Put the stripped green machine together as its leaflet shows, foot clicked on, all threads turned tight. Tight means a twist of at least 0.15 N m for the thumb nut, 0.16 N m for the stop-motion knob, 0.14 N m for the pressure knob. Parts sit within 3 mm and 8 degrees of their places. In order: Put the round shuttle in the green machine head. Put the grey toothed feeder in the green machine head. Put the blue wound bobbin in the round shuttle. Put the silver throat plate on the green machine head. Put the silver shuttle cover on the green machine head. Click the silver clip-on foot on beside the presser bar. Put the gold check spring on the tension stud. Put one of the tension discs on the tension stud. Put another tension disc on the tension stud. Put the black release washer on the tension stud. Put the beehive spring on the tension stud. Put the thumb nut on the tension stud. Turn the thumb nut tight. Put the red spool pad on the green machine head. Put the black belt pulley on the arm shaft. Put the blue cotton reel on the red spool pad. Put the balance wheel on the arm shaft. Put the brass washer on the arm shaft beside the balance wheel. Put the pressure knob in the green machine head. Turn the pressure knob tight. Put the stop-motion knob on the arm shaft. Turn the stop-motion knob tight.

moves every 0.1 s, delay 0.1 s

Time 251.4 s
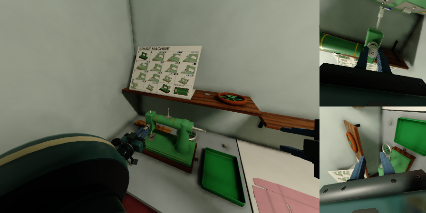C527 R583555306515552584492586449036e614573216 L479599370542502591409505542022e431615250 E544527

L498500501524501552500
L499500501524501552500
L499500501524501552500
L499500501525501553500
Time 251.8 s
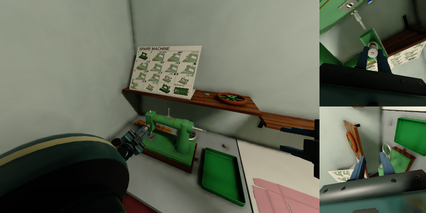C527 R583555306515552584492586449036e614573216 L479599370542502591434432531022e423611253 E544527

L499500501524501553500
L499500501524501552500
L499501501524501552500e484490509
L499501501524501553500
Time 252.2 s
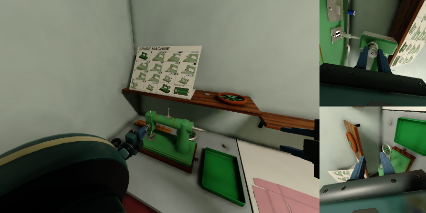C527 R583555306515552584492586449036e614573216 L479599370541502591500400502022e416607256 E544527

L499501500524501553500
L499501500524501553500
L500501500524501552500
L500501500524501552500
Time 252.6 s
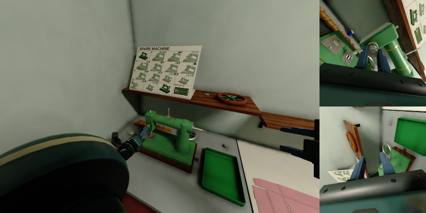C527 R583555306515552584492586449036e614573216 L479599370541502591572438468022e409603260 E544527

L500501500523502550500e478478520
L500501500517502538500
L500500500497500492500
L500500500490499478500
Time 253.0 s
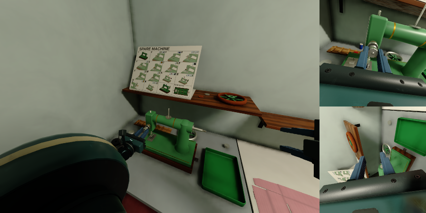C527 R583555306515552584492586449036e614573216 L479599370541501591591501459022e401595268 E544527

hold
hold
hold
L500500500500500500490
hold
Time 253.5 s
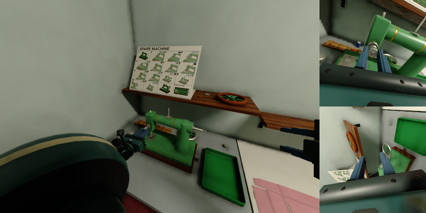C527 R583555306515552584492586449036e615573216 L479599370541501591590486459022e404598265 E544527

hold
L500500500501500503500
L500500500503500506500
L500500500503500507500
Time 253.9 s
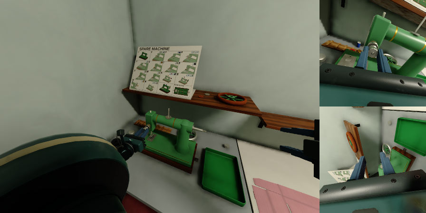C527 R583555306515552584492586449036e615573216 L479599370541501591590487459022e404598265 E544527

L500500500503500508500
L500500500504500508500
L500500500503500507500
L500500500502500505500
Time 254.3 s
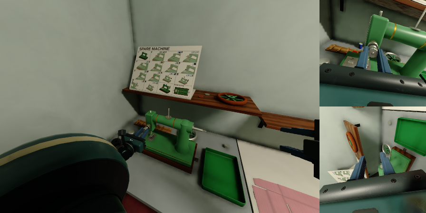C527 R583555306515552584492586449036e615573216 L479599370541501591591498459022e403596266 E544527

hold
hold
L500500500500500501510
L500500500500500501509
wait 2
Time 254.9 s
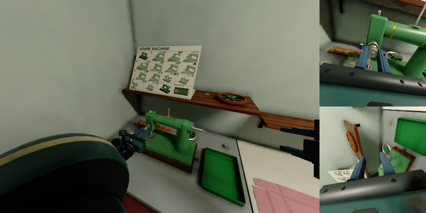C527 R583555306515552584492586449036e615573216 L479599370541501591591502459022e402596267 E544527

hold
hold
hold
hold
L495501489
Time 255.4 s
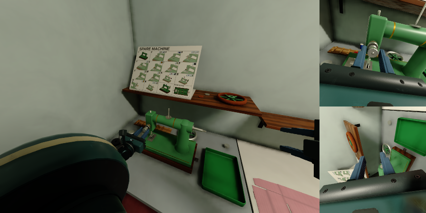C527 R583555306515552584492586449036e615573216 L479599370541502591591503459031e402595267 E544527

L490505481500502501500
L489518489499508502500
L491531506497514504500
L492535524495516505500
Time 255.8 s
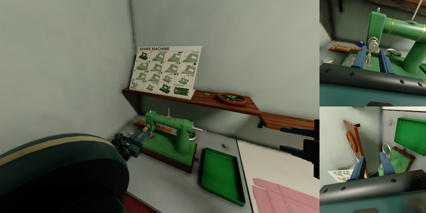C527 R583555306515551584492586449036e614573216 L476602365546503589589504454031e403595259 E544527

L493529536495515505500
L495520544494514505500
L497515548494513506500
L501509549493511506500
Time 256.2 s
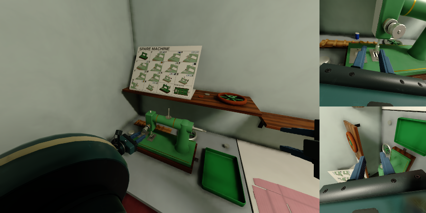C527 R583555306515552584492586449036e615573216 L473613376561511578578506438031e402595272 E544527

L504506548493510506500
L507505548492509506500
L508506548491508507511
L509506544491507508500
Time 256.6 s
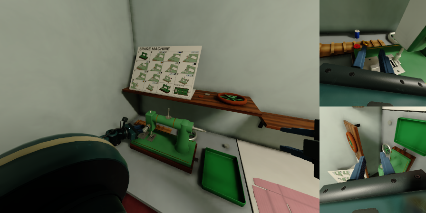C527 R583555306515552584492586449036e615573216 L474617400573525563565504424031e401588299 E544527

L510506540491506509500
L508508532491504510500
L506508527491503511500
L505510522490503513500e524489529
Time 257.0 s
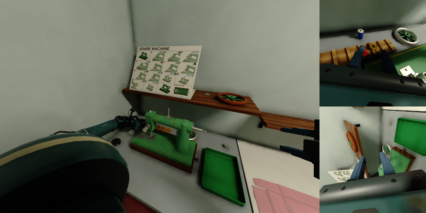C527 R583555306515552584492586449036e614573216 L478619417574542552557501418042e409577321 E544527

L505510517489502514500
L505511511489500515500
L504509508490499515500
L504509505490499516500
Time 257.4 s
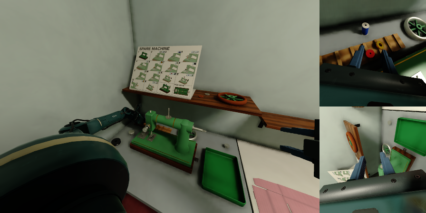C527 R583555306515552584492586449036e615573216 L479623424567560544555499416042e419573332 E544527

L504508502490499516500
L503507501491498516500
L502506500492498514500
L502505500493498513500
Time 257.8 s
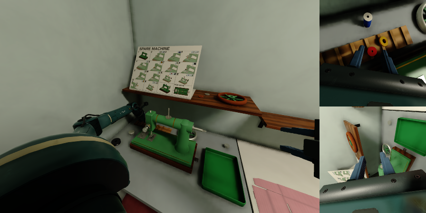C527 R583555306515552584492586449036e614573216 L480627426548581533557500418042e428571338 E544527

L502506500494499510500
L502506500496499506500
L501504500498499503500
hold
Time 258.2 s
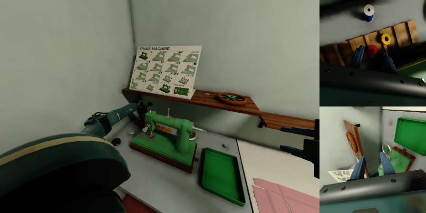C527 R583555306515552584492586449036e614573216 L481629426535590526559500419042e436571341 E544527

hold
L501501499
L502506500500501500500
L503511501
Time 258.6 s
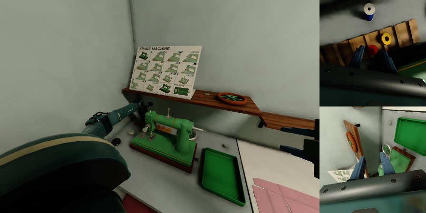C527 R583555306515552584492586449036e615573216 L481630426534590526559501420042e436571342 E544527

L504512501
L503511501
L501509501
L501507501
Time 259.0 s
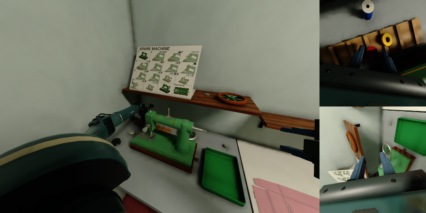C527 R583555306515552584492586449036e614573216 L482634426534590526559501419042e439573342 E544527

L500504501
hold
hold
L500500500500500500480
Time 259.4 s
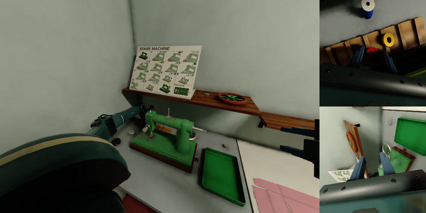C527 R583555306515552584492586449036e615573216 L483636426534590526559501419042e440574342 E544527

hold
hold
hold
hold
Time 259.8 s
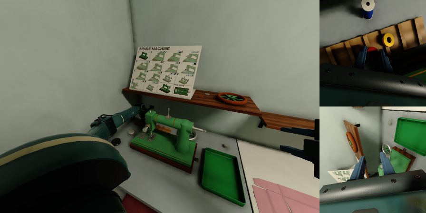C527 R583555306515552584492586449036e615573216 L483636426534590526559501419029e440574342 E544527

L501500500500500500492
hold
L500500500
hold
L499497500
L498487499
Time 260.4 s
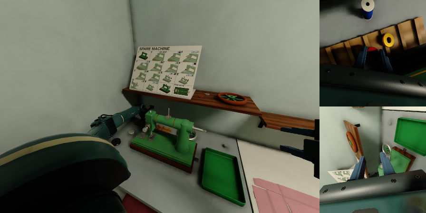C527 R583555306515552584492586449036e615573216 L483636426534590526559501419029e440574342 E544527

L498476498500500498500
L499476499500501491500
L500482500501502484500
L501486500502503481500
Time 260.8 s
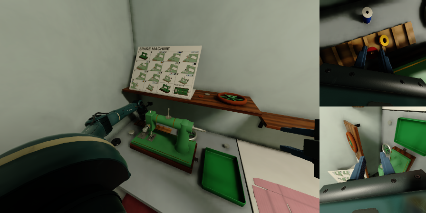C527 R583555306515552584492586449036e614573216 L482628426542587526558496419029e436572342 E544527

L501485499502502480500
L501483497502502480500
L499482496502503481500
L499480493503503481500
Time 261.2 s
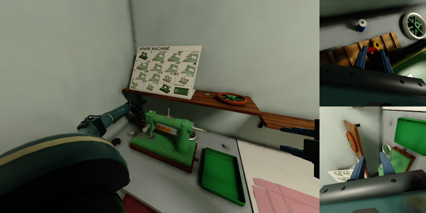C527 R583555306515552584492586449036e615573216 L483621425565571527552483416029e430573338 E544527

L499478490503503481500
L498475488503504481500
L497472486503504481500
L497470484503505481500
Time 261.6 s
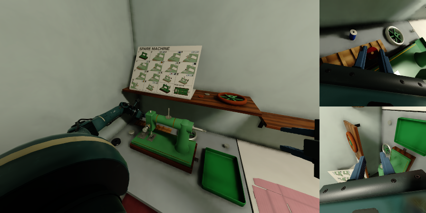C527 R583555306515552584492586449036e615573216 L482611421583549526542475413029e423574334 E544527

L497466481504506481500
L498461479504507482500
L499456477504508483500
L504452477503510484500
